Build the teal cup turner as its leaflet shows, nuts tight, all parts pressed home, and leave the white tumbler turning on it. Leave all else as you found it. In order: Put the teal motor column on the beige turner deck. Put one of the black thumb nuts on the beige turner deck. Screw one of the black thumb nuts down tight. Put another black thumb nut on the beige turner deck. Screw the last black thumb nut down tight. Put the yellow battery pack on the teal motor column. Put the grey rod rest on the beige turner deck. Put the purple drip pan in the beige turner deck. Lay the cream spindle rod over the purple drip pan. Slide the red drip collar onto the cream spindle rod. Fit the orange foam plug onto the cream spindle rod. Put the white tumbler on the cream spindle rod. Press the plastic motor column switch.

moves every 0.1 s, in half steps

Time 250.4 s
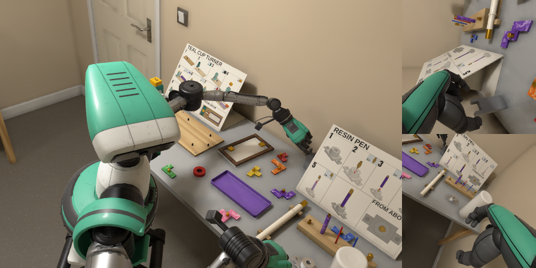C538 R545690368500600500582500558057t515511624i523582625m506582625r490540566l479539560e466686315 L618732540560577521467501594038t515490624i515417625m506456574r490460566l478461559e500690557

L506506502
hold
hold
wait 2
L500498500
hold
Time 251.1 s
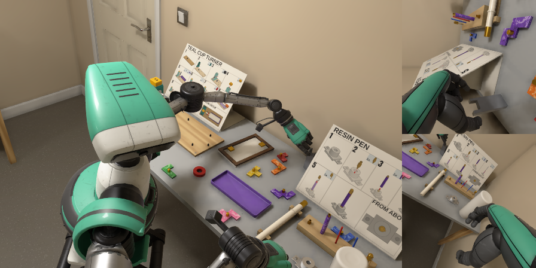C538 R545690368500600500582500558057t515511624i523582625m506582625r490540566l479539560e466686315 L619733540561577521467501594038t515490624i515417625m506456574r490460566l478461559e501690557

hold
hold
L520504502502502500500
L538510505
L546526506
L541538511
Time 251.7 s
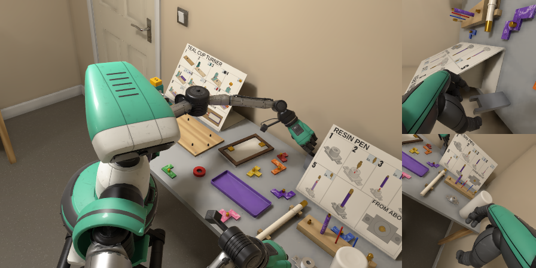C538 R545690368500600500582500558057t515511624i523582625m506582625r490540566l479539560e466686315 L625736541560577521467500595038t515490624i515417625m506456574r490460566l478461559e508692551

L533540511
L525530510502500498500
L514516505
hold
hold
